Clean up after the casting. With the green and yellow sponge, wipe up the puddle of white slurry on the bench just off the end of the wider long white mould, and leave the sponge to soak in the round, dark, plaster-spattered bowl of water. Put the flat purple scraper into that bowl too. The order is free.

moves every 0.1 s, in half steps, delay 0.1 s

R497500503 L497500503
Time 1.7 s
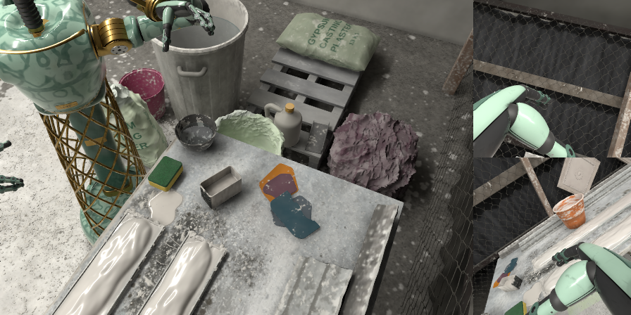C553 R375683387580534549542527413081t513490603i518589604m503590605e290653423 L474633429522530407408539491081t513510603i518411604m503411605e472664500

R497506503 L497504503
R499518501e503518497 L497518503e501518499
R499534501e503536497 L499534501e500534497
R499546501e503546497 L499546501e500544500
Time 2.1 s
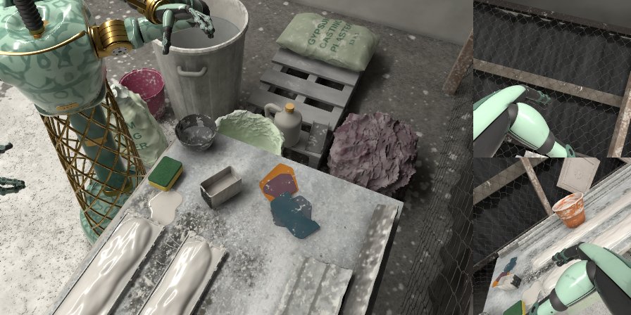C553 R375686387580534549542527413081t513490603i518589604m503590605e290654422 L473636429522530407408539491081t513510603i518411604m503411605e472666500

R499550501e502548496 L499550501e501548501
R497548503e502546496 L499548501e500546500
R497542503e501542499 L497542503e500542500
R497530503e503536500 L497530503e499534496
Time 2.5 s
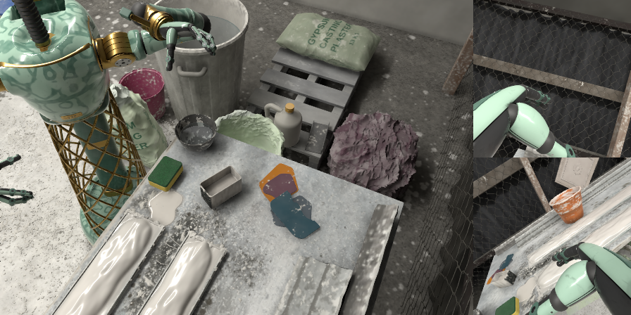C553 R375697387580534549542527413081t513490603i518589604m503590605e290664422 L474647428522530407408539491081t513510603i518411604m503411605e472676501

R499514501e503520500 Le500518494
R499502501 L497502503
L497500503
hold
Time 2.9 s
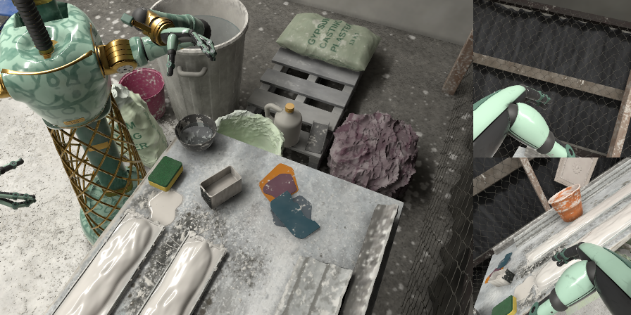C553 R375699387580535549542527413081t513490603i518589604m503590605e291669423 L474650429522530407408539491081t513510603i518411604m503411605e472681500

hold
L511518500501496501500
L526540498503492506500
L541560494505488509500
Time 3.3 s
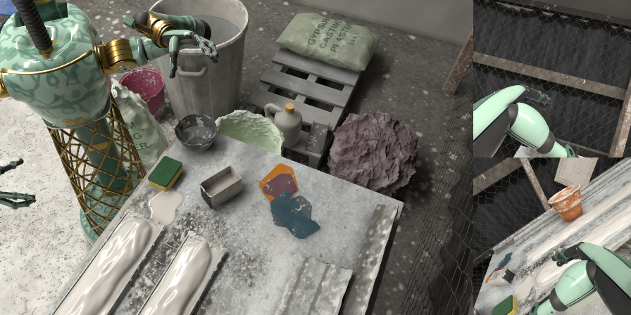C553 R375699387580534549542527413081t513490603i518589604m503590605e291669423 L476653428523531408408538490081t513510603i518411604m503411605e472682500

L551572493507484510500
L554578493508482512500
L555582492508482512500
L555582492508482512500
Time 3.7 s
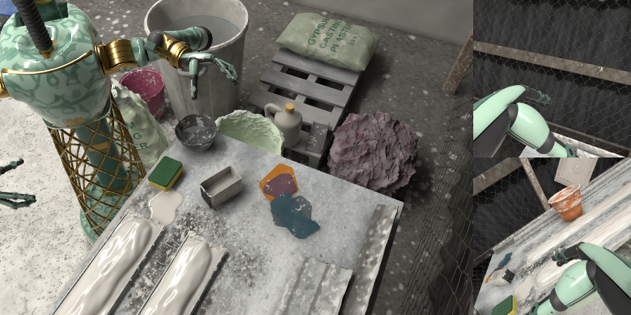C553 R375699387580535549542527413081t513490603i518589604m503590605e291669423 L487669426531538413407531480081t513510603i518411604m503411605e472689503

L557580493508482512500
L557580493508482512500
L555582492508482512500
L555582492508482512500
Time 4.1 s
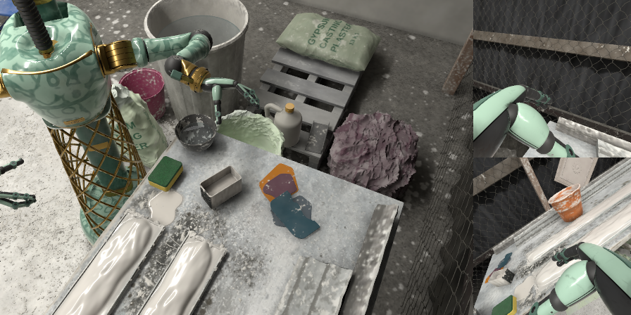C553 R375699387580535549542527413081t513490603i518589604m503590605e291669423 L501687424539546420408524470081t513510603i518411604m503411605e472693504

L555580492508482512500
R497500503 L555578492508482512500
L555580492509482513500
L555580492507482513500
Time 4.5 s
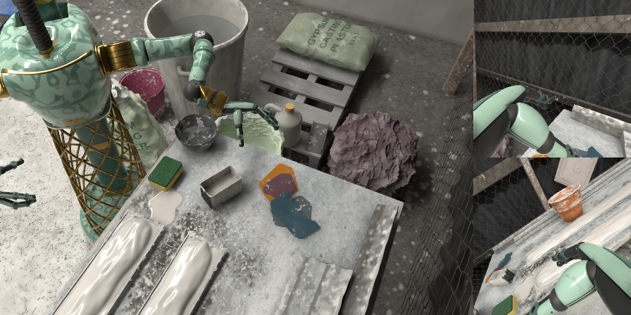C553 R375699387580535549542527413081t513490603i518589604m503590605e290669423 L514706422544554429411519459081t513510603i518411604m503411605e473691500

L555578492507482513500
L555578492508482512500
L555578492508482512500
L554576490507482513500
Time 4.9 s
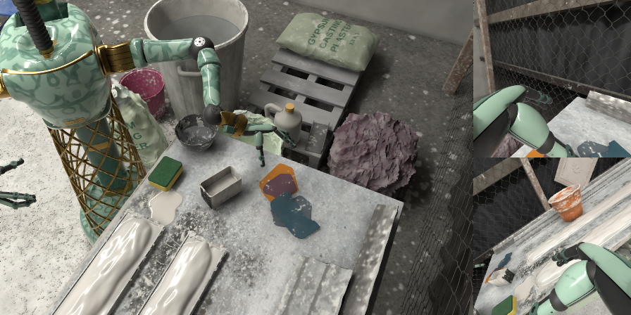C553 R375699387580535549542527413081t513490603i518589604m503590605e290669423 L527724421548562438416513448081t513510603i518411604m503411605e474687489

L548570490505484511500
L537552493505488509500
L523534495503492506500
L509516497
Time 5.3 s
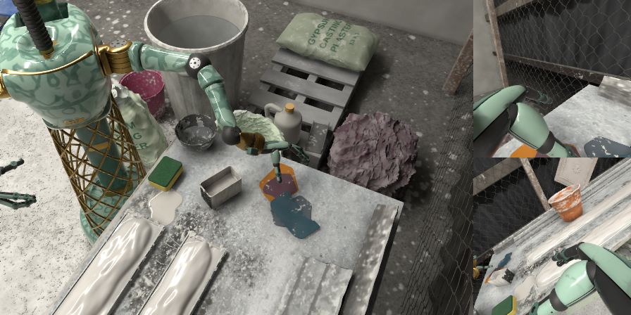C553 R375699387580535549542527413081t513490603i518589604m503590605e290669423 L538738419549569447421510440081t513510603i518411604m503411605e472690474

L499504501501498501500
hold
hold
hold
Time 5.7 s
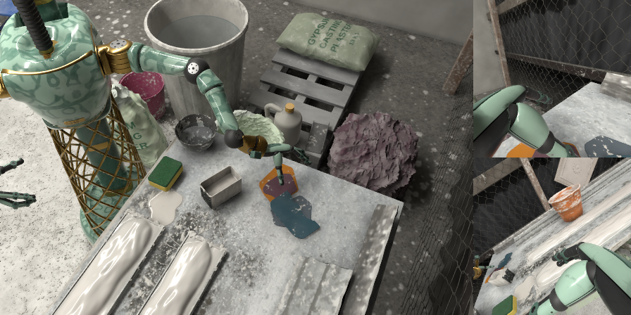C553 R375699387580534549542527413081t513490603i518589604m503590605e290669423 L538740419549569448422510439081t513510603i518411604m503411605e471691471

hold
L494496503
hold
hold
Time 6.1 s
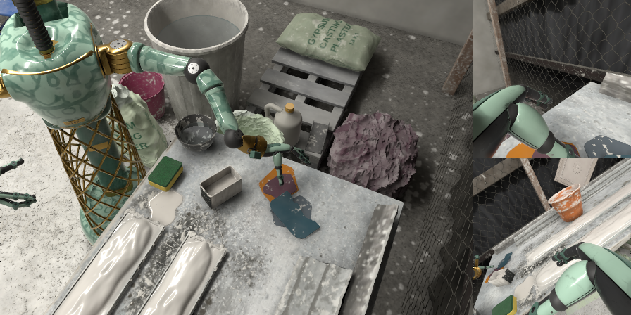C553 R375699387580535549542527413081t513490603i518589604m503590605e290669423 L538740419549570448422510439081t513510603i518411604m503411605e471691471

L496498504
hold
hold
L487510501
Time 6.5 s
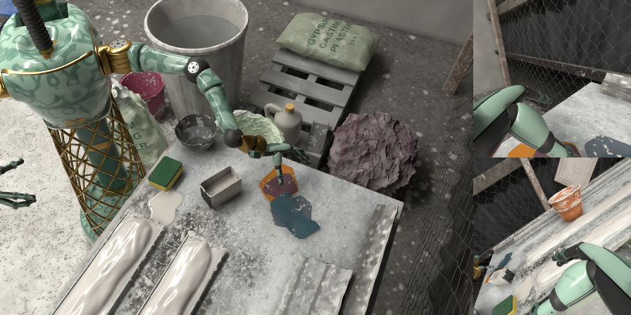C553 R375699387580535549542527413081t513490603i518589604m503590605e290669423 L538740419549569448422510439081t513510603i518411604m503411605e471691471

L477524499
L479530498
L486530500
L493524501
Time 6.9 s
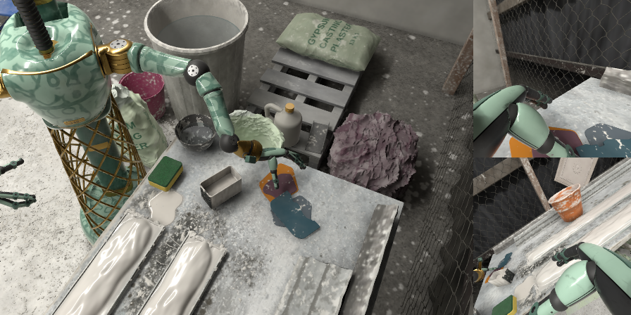C553 R375699387580535549542527413081t513490603i518589604m503590605e290669423 L535745418550569448422510439081t513510603i518411604m503411605e471692470

L494516503
L494508503
hold
hold
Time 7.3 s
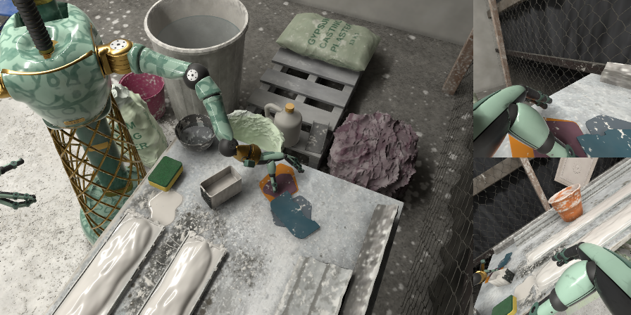C553 R375699387580535549542527413081t513490603i518589604m503590605e290669423 L534749418549569448422510439081t513510603i518411604m503411605e470694469

hold
L499502501
L499504501
L497504503
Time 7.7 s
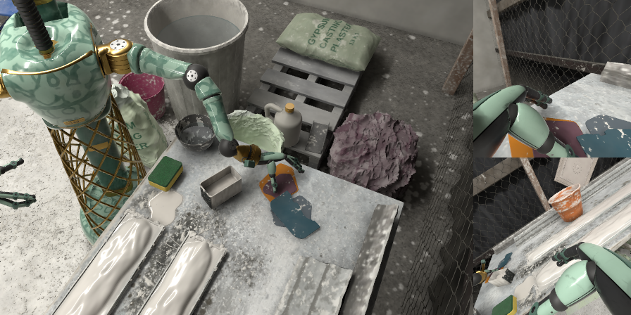C553 R375699387580535549542527413081t513490603i518589604m503590605e290669423 L535749418549569448422510439081t513510603i518411604m503411605e470694468

hold
L497500503
Lt498500500
Lt497500500
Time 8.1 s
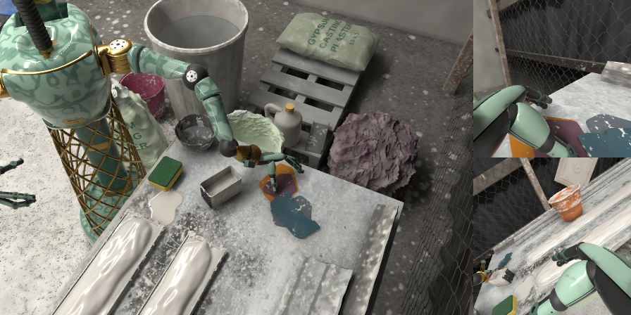C553 R375699387580534549542527413081t513490603i518589604m503590605e290669423 L534749418549569448422509439081t514511603i518411604m503411605e470695468

L500502511
L502504520
L506504530t496499500
L510502540
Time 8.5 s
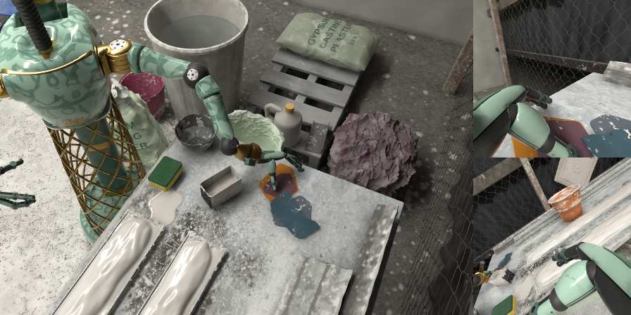C553 R375699387580534549542527413081t513490603i518589604m503590605e290669423 L535750420549569447422509439081t515512603i518411604m503411605e471695470

L511504544500498500500t494498500
L510504543496496501500t494497501
L507506537494496503500t493496501
L505506528494494505500
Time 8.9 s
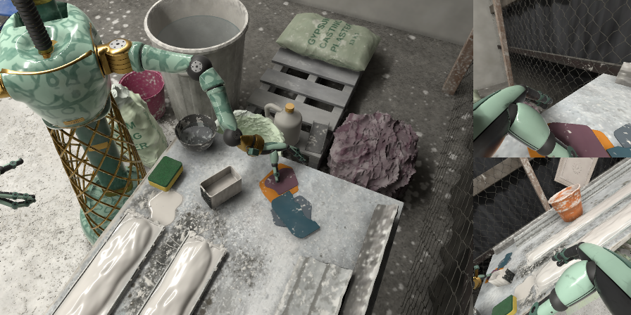C553 R375699387580534549542527413081t513490603i518589604m503590605e290669423 L537750429549569446423506437081t515513602i518411604m503411605e473694477

L503508524493492507500t493495501
L502508523490492507500t493495501
L503508524490492507500t493495501
L503508524491492505500t493495501
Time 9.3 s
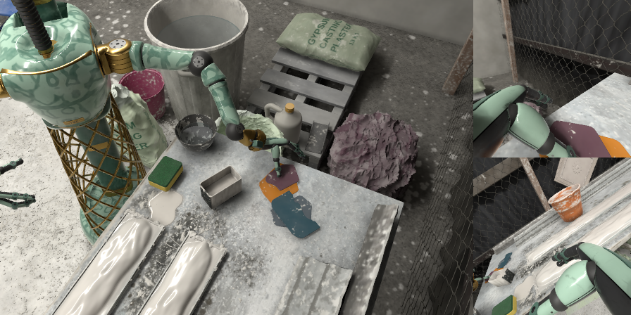C553 R375699387580534549542527413081t513490603i518589604m503590605e290669423 L538751433548567444426497433081t513512603i518411604m503411605e473694481

L503508524493492507500
L502508523493492507500
L501508524491492505500t493494501
L501508524491492505500
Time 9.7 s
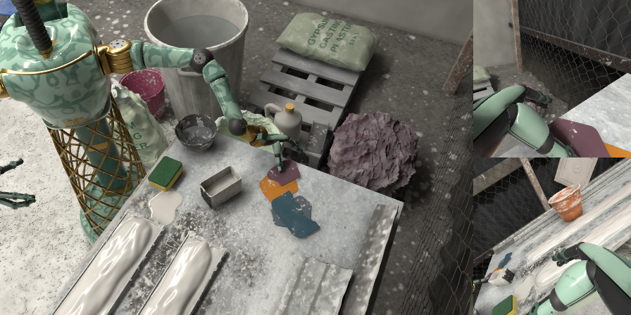C553 R375699387580534549542527413081t513490603i518589604m503590605e290669423 L539752438548566442431488429081t513512603i518411604m503411605e474694484

L503508524493492507500t494494501
L502508523491492508500
L504508521491492505500
L502508517493492504500
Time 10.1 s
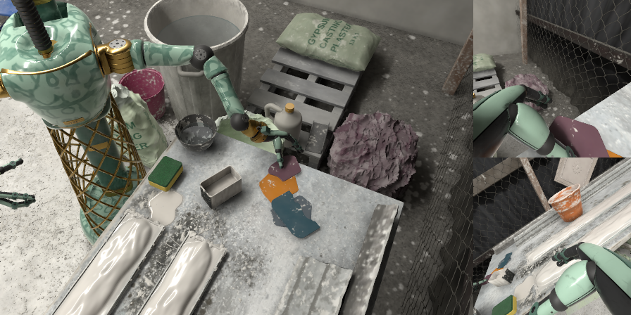C553 R375699387580534549542527413081t513490603i518589604m503590605e290669423 L539753442548564440436478426081t512511603i518411604m503411605e474694488

L501506513
hold
Lt495494501
hold
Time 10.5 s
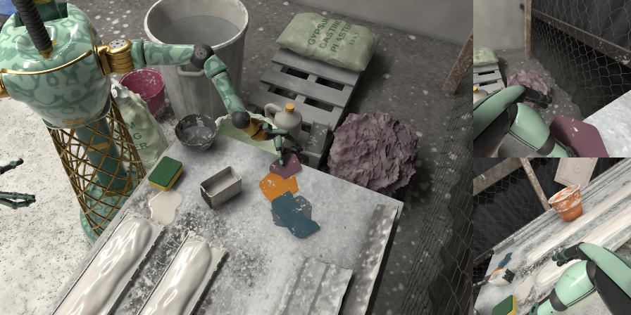C553 R375699387580534549542527413081t513490603i518589604m503590605e290669423 L539754444548563439438475425081t512511603i518411604m503411605e474694489

L500502506
L501502510t496494501
L504502513
L504502516
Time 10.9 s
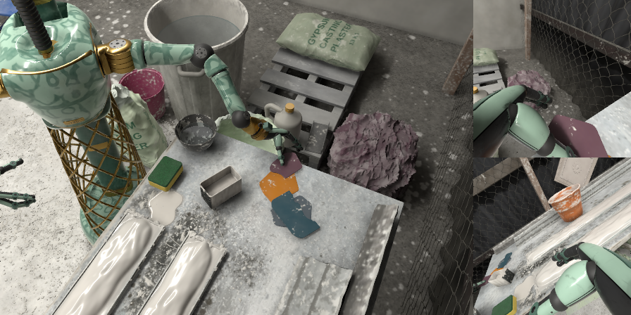C553 R375699387580534549542527413081t513490603i518589604m503590605e291669423 L540754445548563439438475425081t512510603i518411604m503411605e474694490

L502502517
L501502513
hold
Lt496497500
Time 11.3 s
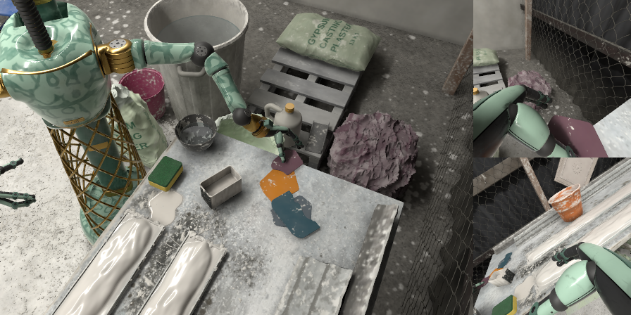C553 R375699387580534549542527413081t513490603i518589604m503590605e290669423 L540754447548563439438475425081t512509603i518411604m503411605e474694492

hold
L499500501500500500500t498490502i500504501m500504500
L500494503497498503500t500490502m500505500
L500488503491496505500t500491501i500506501m500505500
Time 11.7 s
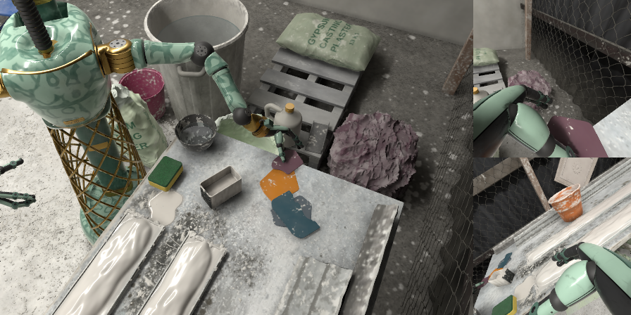C553 R375699387580534549542527413081t513490603i518589604m503590605e291669423 L540754447548563439439474425081t513506604i518414605m503413605e474694492

L498488504483494508500i500505500m500505500
L496492504477492511500t500498500i500505500m500505500
L493498504474490513500t500496500i500504500m500505500
L493500501471490513500t500495500i500504500m500505500
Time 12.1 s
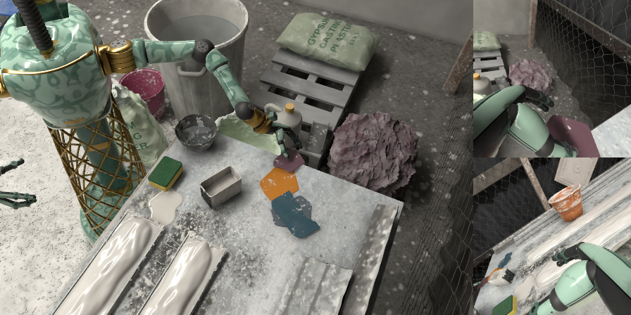C553 R376699387580535549542527413081t513490603i518589604m503590605e290669423 L540752447547558433445460427067t512499605i518420605m504419605e473694496

L493502501470490515500i500504500m500505500
L491504503470488515500t500496500i500504500m500505500
L491504503470488515500t500496500i500504500m500505500
L492504500470490515500t500496500i500504500m500505500
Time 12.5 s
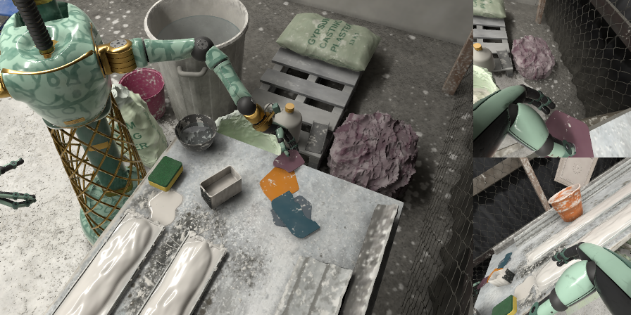C553 R375699387580535549542527413081t513490603i518589604m503590605e290669423 L539753447547547425457438434056t512494605i518425605m504425605e473694498

L493504498471490516500t500496500i500504500m500505500
L493502498471490516500t500496500i500504500m500505500
L492502497470490515500t500496500i500504500m500505500
L493502496474490513500t500496500i500505500m500505500
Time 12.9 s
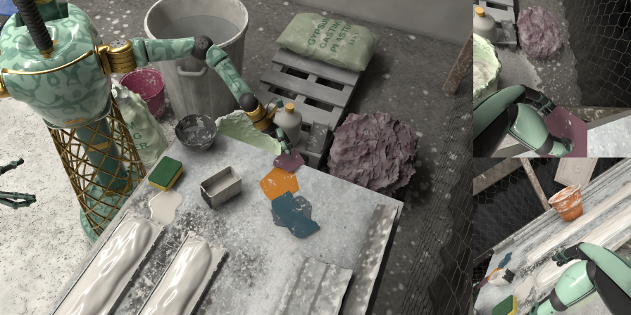C553 R375699387580535549542527413081t513490603i518589604m503590605e290669423 L538753446548535419470420448046t512489605i518430605m504431605e473695500

L494502497480492511500t500496500i500505500m500505500
L493500498487496507500t500496500i500505500m500505500
L494498500493498504500t500496500i500505500m500505500
Lt500496500i500505500m500505500
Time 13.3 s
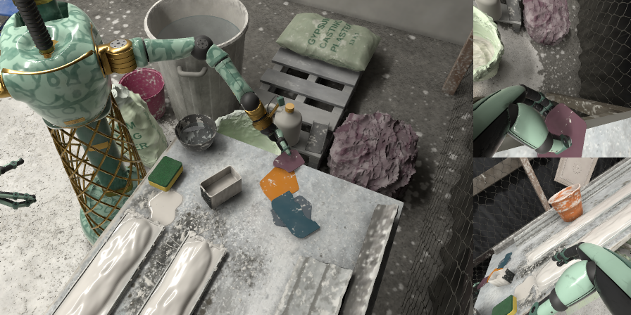C553 R375699387580535549542527413081t513490603i518589604m503590605e290669423 L538754445550527418479412458035t512485605i518436606m504437605e473695501

Lt500496500i500506500m500505500
Lt500496500i500506500m500505500
Lt500495500i500506500m500505500
Lt500495500i500506500m500505500
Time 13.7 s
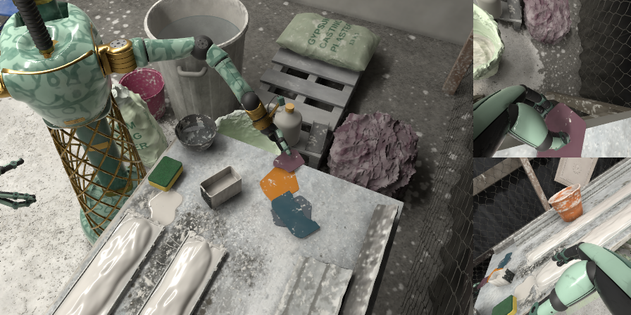C553 R375699387580535549542527413081t513490603i518589604m503590605e290669423 L538753445550527418479412458024t513480605i517443606m504444605e472695501

Lt500495500i500506500m500505500
Lt500495500i500506500m500505500
Lt500495500i500506500m500505500
Lt500495500i500506500m500505500
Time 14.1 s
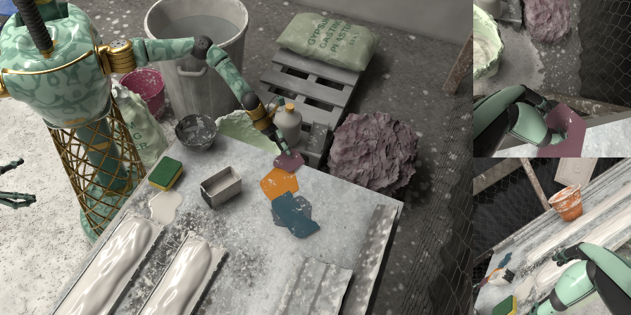C553 R375699387580535549542527413081t513490603i518589604m503590605e290669423 L538753445550527418479412458012t513474605i517450606m504450605e473695501

Lt500494500i500507500m500505500
Lt500494500m500505500
Lt500496499m500501500
Lt501489496i499507497m500501498
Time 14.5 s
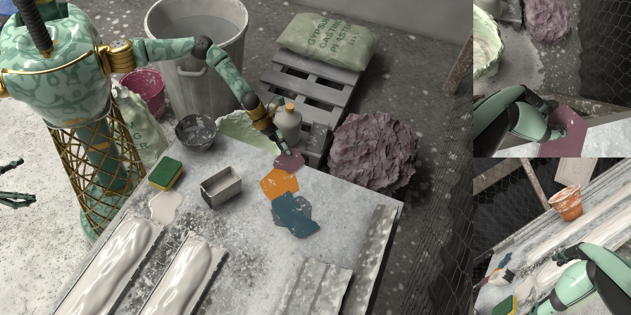C553 R375699387580534549542527413081t513490603i518589604m503590605e290669423 L538753445550527418479412458004t513472606i518455606m504456606e472695501

Lt501483493i499511495m500503497
L499500501t502481493i499511495
Lt501482493i499511495m500503499
Li499512495
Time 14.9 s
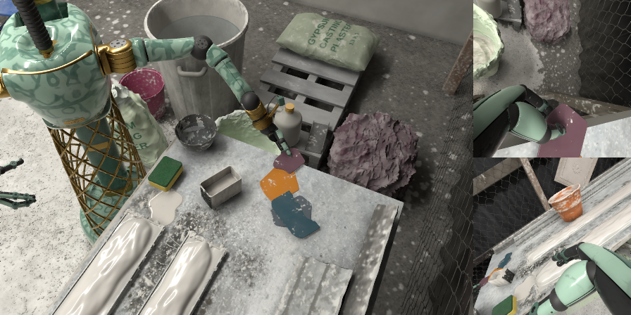C553 R375699387580534549542527413081t513490603i518589604m503590605e290669423 L538753445550527418479411458000t514469605i517456605m504458603e473695501

L497496503
L497480503
L496464501
L485452492
